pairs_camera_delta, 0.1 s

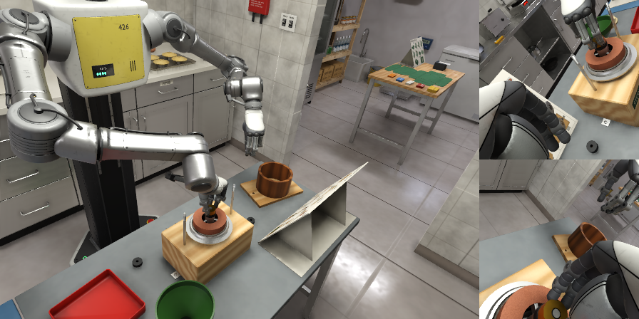R -91 148 936, -9 83 55, 37 -48 79, 24, tips 15 31 134, 27 71 135, 7 73 135, -11 46 61. L 33 -38 1141, -10 82 56, -20 -56 80, 25, tips 15 -30 134, 25 -71 135, 7 -71 135, -11 -44 71. Base. Camera 865, 10 -83 -56

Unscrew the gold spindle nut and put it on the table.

R: position x=+2 y=+0 z=+0 rotation rx=+3.4 ry=-25.4 rz=-16.6 grip=-14 thumb thumb_x=+3 thumb_y=+33 thumb_z=-13 index index_x=-3 index_y=-18 index_z=-6 middle middle_x=-1 middle_y=-17 middle_z=-6 ring ring_x=+0 ring_y=+1 ring_z=-1 | L: position x=+1 y=+0 z=+0 rotation rx=+0.0 ry=-0.1 rz=+0.1 grip=+1 thumb thumb_x=-1 thumb_y=+0 thumb_z=+0 index index_x=+0 index_y=+0 index_z=+0 middle middle_x=+0 middle_y=+0 middle_z=+0 ring ring_x=+0 ring_y=+0 ring_z=+0 | base forward=+0 left=+0 turn_left=+0.0
